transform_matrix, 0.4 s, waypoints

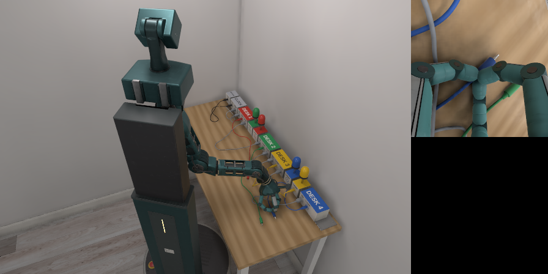R 82 -448 7, -53 -28 -80, -76 58 30, 2, tips 0 -11 137, 6 3 134, -10 6 137. Base. Camera -834 -400 1287, 71 21 -67, 25 -97 -4
matrix: -0.383 -0.759 -0.527 0.082 -0.765 0.580 -0.279 -0.448 0.518 0.296 -0.803 0.007; gripper: 0.002; thumb: 0.000 -0.011 0.137; index: 0.006 0.003 0.134; middle: -0.010 0.006 0.137
base: 0.000 0.000 0.000

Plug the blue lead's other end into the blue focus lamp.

matrix: -0.383 -0.758 -0.527 0.084 -0.764 0.581 -0.280 -0.445 0.519 0.296 -0.802 0.017; gripper: 0.000; thumb: 0.000 -0.004 0.133; index: 0.001 0.001 0.131; middle: -0.001 0.001 0.130
